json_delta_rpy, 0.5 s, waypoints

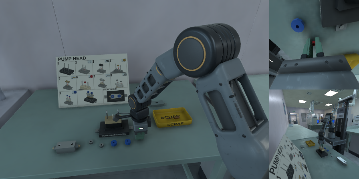R 420 217 21, 1 1 -100, 100 5 1, 11. Base. Camera -86 253 544, 87 -3 -49, -5 -100 -2

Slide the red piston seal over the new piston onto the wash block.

{"arm": {"position": {"x": 14.4, "y": 26.7, "z": 86.9}, "grip": 0.00}}
